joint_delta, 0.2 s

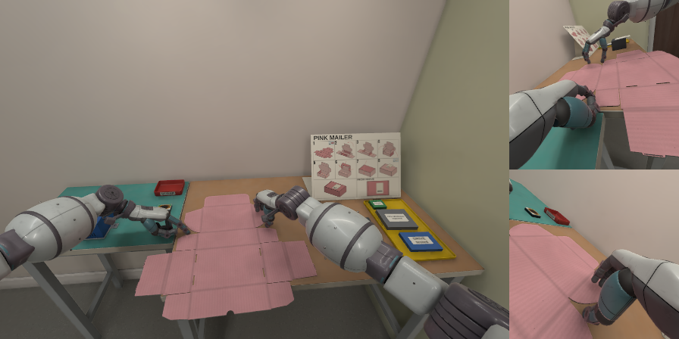R joints 75 18 -66 74 37 -41 22, 877 90 30, 20 13 -97, 81 54 23, 59, tips 22 19 153, 30 98 155, 6 98 155. L joints 65 56 -55 64 119 -63 -60, 725 440 -4, -15 -28 -95, -65 75 -12, 0, tips 45 -96 117, 40 -137 150, 7 -50 80. Torso joints 497. Base. Head 9 32. Camera 193 15 686, 83 14 -53, 16 -99 0

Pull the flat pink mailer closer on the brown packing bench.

R479529507558480482521508t500492500i500501500 L511485491476506429487500t500500500i504509503m500500500 B500500500
